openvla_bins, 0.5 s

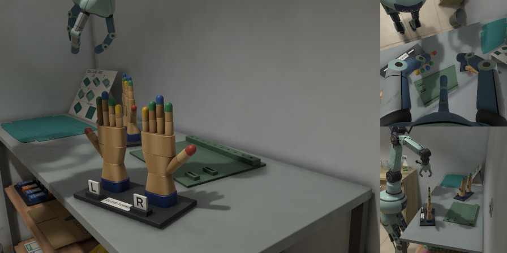R -259 -200 825, -41 77 49, 16 -47 87, 59, tips 0 -37 146, 33 19 146, -32 19 147. Base. Camera 372, -3 -97 -22

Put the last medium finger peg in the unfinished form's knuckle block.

127 125 127 128 128 128 106 128 128 128 128 128 128 128 128 128 128 128 128
